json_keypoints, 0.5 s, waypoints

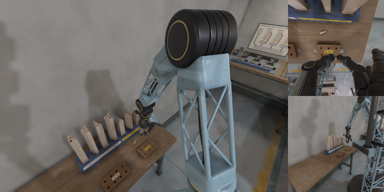R 555 100 149, 4 -6 -100, 58 -81 7, 5, tips 0 -16 176, 30 112 167, 0 12 178, -30 111 168. Base. Camera 25 192 908, 76 -10 -64, -13 -99 0
{"arm": {"points": [550.2, 107.9, 268.3, 547.4, 110.2, 147.7, 561.6, 90.3, 149.5], "thumb": [0.0, -16.0, 176.0], "index": [30.3, 111.5, 167.2], "middle": [0.0, 11.9, 178.0], "ring": [-30.3, 110.8, 168.3]}, "base": [0.0, 0.0, 0.000]}

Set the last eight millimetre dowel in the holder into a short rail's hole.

{"arm": {"points": [624.2, 189.9, 382.9, 623.1, 190.5, 262.5, 634.7, 174.3, 263.9], "thumb": [0.0, -14.5, 175.0], "index": [30.3, 111.2, 167.4], "middle": [0.0, 7.4, 176.5], "ring": [-30.3, 116.3, 163.7]}, "base": [0.1, 0.0, 0.000]}
